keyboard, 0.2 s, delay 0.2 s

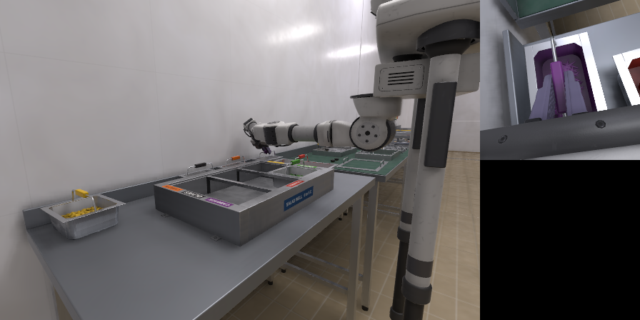R 162 210 1448, 47 73 49, 72 0 -69, 14. Base. Camera 312, 0 17 98, 100 2 0

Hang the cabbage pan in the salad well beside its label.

> a4 r36 s18 q4 x14
